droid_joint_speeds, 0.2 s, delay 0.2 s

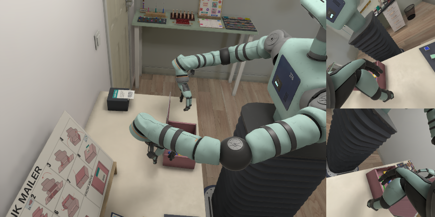R joints 35 45 -34 96 119 -102 -45, 414 -188 133, 11 -2 -99, -41 91 -6, 52, tips 13 7 105, 18 72 105, 3 72 106. L joints 70 37 -65 56 145 -121 -79, 504 193 168, 10 6 -99, 87 48 12, 52, tips 12 -7 105, 18 -71 106, 3 -72 106. Torso joints 340. Base. Camera 522 779 907, 0 -77 -64, -100 -5 6

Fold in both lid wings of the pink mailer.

[0.66, -0.17, -0.37, -0.82, 0.59, -0.90, -0.53, 0.35, 0.000, 0.000, 0.000, 0.000, 0.000, 0.000, 0.000, 0.000, 0.000, 0.00, 0.01, 0.00, 0.03, 0.00, 0.01, 0.01, 0.36, 0.000, 0.000, 0.000, 0.000, 0.000, 0.000, 0.000, 0.000, 0.000, 0.000, 0.000, 0.000, 0.00]
